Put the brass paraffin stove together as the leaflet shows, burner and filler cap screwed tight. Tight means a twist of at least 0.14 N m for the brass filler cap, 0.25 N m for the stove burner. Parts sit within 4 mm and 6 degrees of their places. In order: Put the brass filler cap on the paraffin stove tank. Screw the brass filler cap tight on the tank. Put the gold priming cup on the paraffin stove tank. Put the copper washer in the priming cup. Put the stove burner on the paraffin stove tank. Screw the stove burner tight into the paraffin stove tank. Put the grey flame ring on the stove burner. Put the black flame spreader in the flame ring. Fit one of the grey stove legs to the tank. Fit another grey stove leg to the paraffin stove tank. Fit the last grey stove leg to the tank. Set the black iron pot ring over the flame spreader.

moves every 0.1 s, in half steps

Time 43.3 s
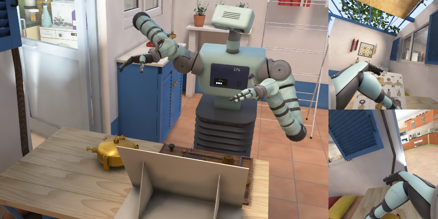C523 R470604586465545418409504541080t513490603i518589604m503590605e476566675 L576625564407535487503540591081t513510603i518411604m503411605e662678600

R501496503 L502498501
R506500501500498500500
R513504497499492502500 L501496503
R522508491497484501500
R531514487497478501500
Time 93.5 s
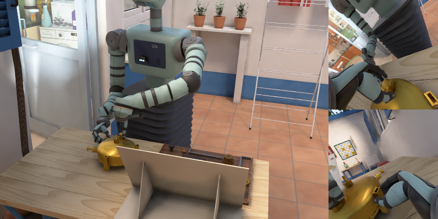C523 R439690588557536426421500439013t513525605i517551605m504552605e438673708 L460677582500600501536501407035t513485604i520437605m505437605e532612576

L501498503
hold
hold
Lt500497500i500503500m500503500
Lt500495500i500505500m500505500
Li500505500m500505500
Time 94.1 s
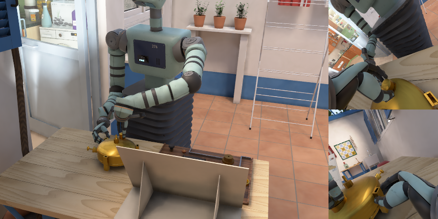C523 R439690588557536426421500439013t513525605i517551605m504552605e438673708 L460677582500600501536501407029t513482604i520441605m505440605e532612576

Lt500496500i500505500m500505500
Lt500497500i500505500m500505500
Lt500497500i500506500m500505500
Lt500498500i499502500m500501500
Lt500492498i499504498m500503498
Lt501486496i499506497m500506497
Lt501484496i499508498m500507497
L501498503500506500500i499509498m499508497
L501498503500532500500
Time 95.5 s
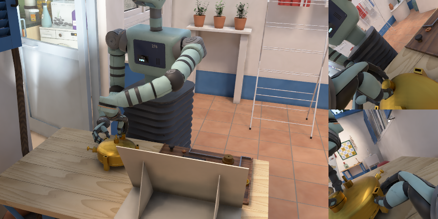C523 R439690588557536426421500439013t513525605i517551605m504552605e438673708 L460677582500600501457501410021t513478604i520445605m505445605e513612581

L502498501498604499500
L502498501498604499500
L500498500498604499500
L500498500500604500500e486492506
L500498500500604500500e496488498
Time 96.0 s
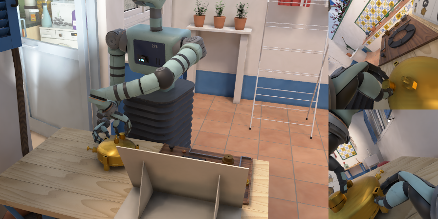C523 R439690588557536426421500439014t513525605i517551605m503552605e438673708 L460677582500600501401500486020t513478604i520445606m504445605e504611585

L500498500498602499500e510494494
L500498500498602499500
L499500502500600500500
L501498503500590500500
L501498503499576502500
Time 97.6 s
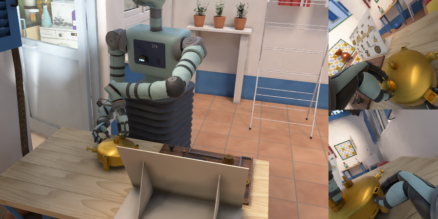C523 R439690588557536426421500439014t513525605i517551605m503552605e438673708 L460677582500600499447501585027t513482604i520442605m504442605e517620582

hold
Lt500502500m501496500
hold
L501496503500494500500
L501498503500468500500
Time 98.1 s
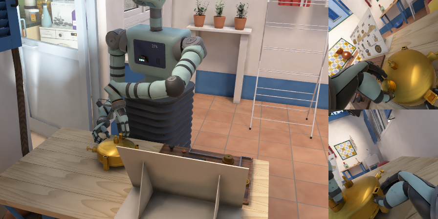C523 R439690588557536426421500439014t513525605i517551605m503552605e438673708 L460677582501600500442501582035t513484604i521437606m505437605e516619582

L502498501500438500500
L502496501500414500500
L501494503500402500500
L501494503500398500500
L502496501500398500500
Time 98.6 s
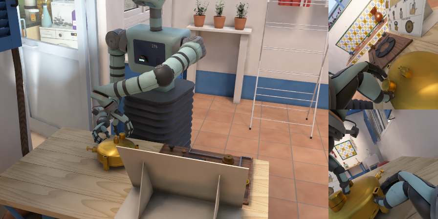C523 R439690588557536426421500439014t513525605i517551605m503552605e438673708 L460677582501600500400501509035t513484604i521437606m505437605e504608585

L502496501500398500500
L502496501500398500500
L502496501500398500500
L502496501502398501500
L501498503501400503500e551520478
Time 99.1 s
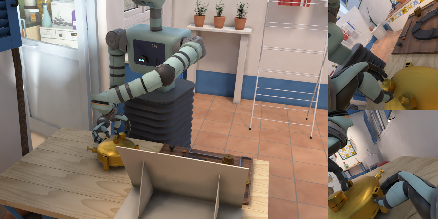C523 R439690588557536426421500439014t513525605i517551605m503552605e438673708 L459677582501600500437501422035t513484604i521437606m505437605e505607584

L503498504499398502500e572536476
L504498502500398500500
L504498500502400501500
L502498501501410503500
L502496501499424502500
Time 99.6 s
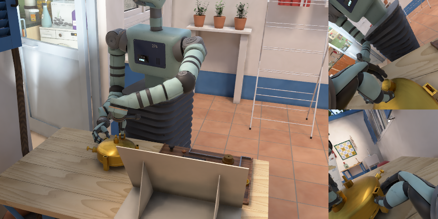C523 R439690588557536426421500439014t513525605i517551605m503552605e438672708 L459677582501600501524500403035t513484604i521437606m505437605e526612577

L502496501499456502500
L503498504501486503500
hold
L501498503
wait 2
Lt500497500i499504500m500503500
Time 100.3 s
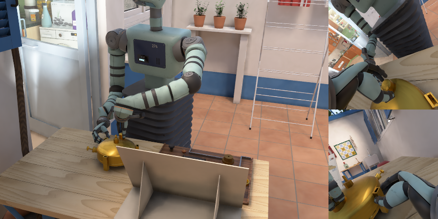C523 R439690588557536426421500439014t513525605i517551605m503552605e438672708 L460677582500600501536501407035t513484604i521437606m505437605e532613576

Lt500494500i499506500m500505500
Lm500505500
Lt500496500i500506500m500505500
Lt500501500i500506500m500505500
Li500506500m500505500
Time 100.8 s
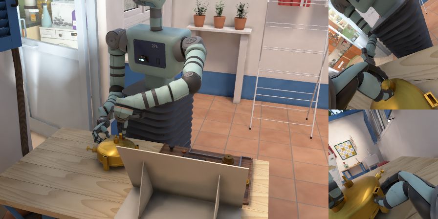C523 R439690588557536426421500439014t513525605i517551605m503552605e438672708 L460677582500600501536501407024t513481605i520444606m505444605e532613576

Lt500498500i500502500m500501500
Lt501491499i500503499m500502499
Lt501484497i499505498m500504498
Lt501482495i499508497m500507497
L501496503498506499500
L501498503498532499500t501482495i499510497m499509497
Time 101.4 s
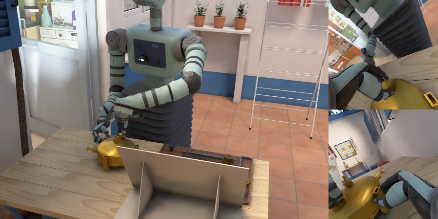C523 R439690588557536426421500439014t513525605i517551605m503552605e438672708 L460677582500600501534501406021t513479604i520446605m506445605e532612576

L501498503500564500500
L501498503500586500500
L500498500500598500500e411492523
L500498500500604500500
L502498501498604499500
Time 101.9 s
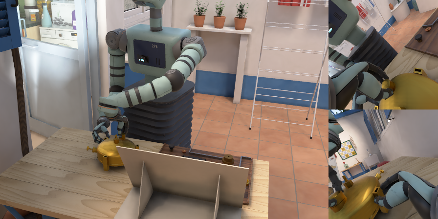C523 R439690588557536426421500439014t513525605i517551605m503552605e438673708 L460677582500600501457501410020t513479604i521446605m505445605e513612581

L502498501498604499500
L500498500498604499500
Rt501522492m500494498 L500498500498604499500
L500498500498604499500e486496506
L500498500498604499500e496486498
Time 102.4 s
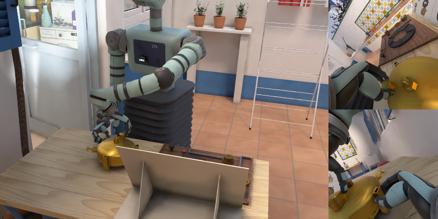C523 R439690588557536426421500439014t512525605i517551605m503552606e438673708 L460677582500600500401500486020t513479605i521446605m505445605e504611585

L500498500500604500500
L500498500500604500500e529516490
L500498500500600500500
L500498500500592500500
L499498502499576502500
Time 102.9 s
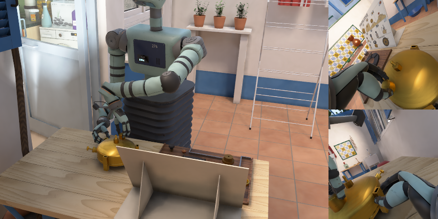C523 R439690588557536426421500439014t512525605i517551605m503552606e438673708 L459677581501600500431501573020t513479605i521447605m505445605e512616583

L501498503499544502500
L502498501
L500498500500502500500
hold
hold
